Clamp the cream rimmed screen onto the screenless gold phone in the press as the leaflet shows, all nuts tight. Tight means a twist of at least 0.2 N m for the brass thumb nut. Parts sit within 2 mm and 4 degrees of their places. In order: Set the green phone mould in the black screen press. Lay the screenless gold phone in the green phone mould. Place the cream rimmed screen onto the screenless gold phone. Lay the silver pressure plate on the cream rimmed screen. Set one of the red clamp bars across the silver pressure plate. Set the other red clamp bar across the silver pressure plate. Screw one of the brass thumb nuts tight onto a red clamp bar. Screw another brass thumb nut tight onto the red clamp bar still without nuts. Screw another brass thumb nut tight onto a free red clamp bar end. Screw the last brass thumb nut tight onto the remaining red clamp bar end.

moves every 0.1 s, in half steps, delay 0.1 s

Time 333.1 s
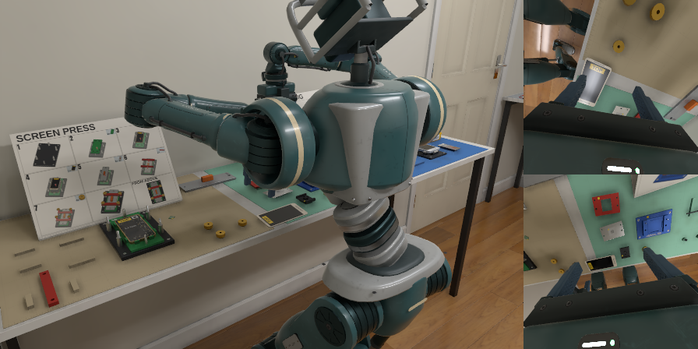C522 R513583556499600500582500557110e584541578 L502618513493599509430489571084e438549475

L557526512501526503500
L529532505
L508530502501504498500
L500526500
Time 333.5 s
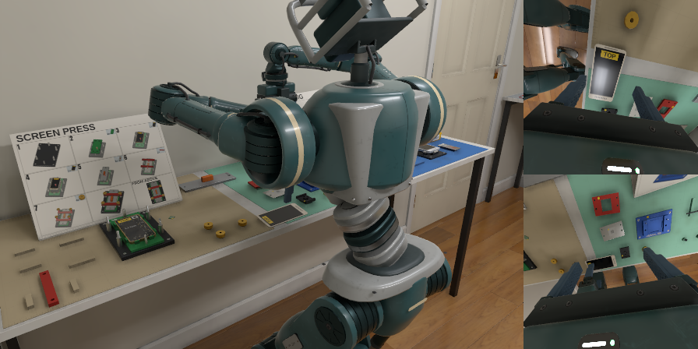C522 R513583556499600500582500557110e584541578 L513624515492599510443487581084e447551489

L500522500
L500516500
L499508502
hold
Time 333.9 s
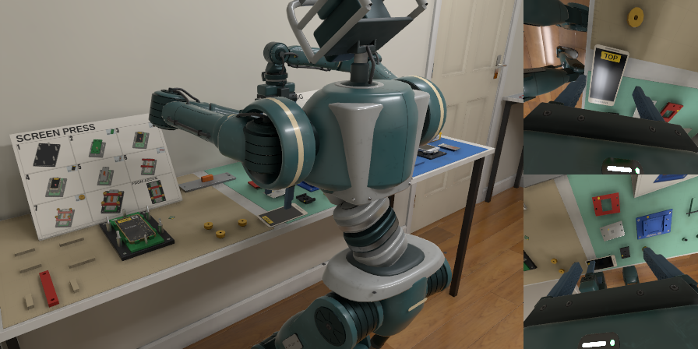C522 R513583555499600500582500557110e584541578 L513628515493599510443487581084e447555490

L500502500
hold
hold
hold
L495514496
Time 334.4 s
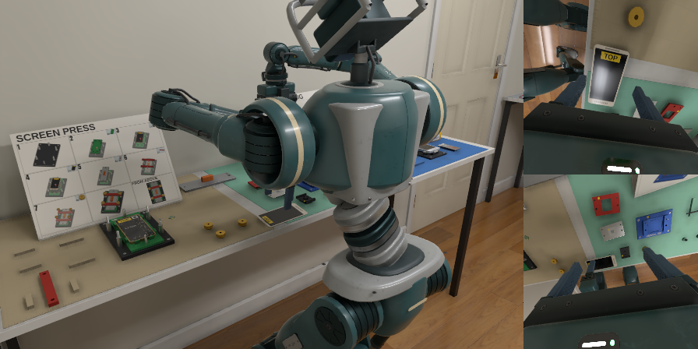C522 R513583555499600500582500557110e584541578 L513628515493599510443487581084e447555490

L493530492502498501500
L493542492
L496544494
L497538496
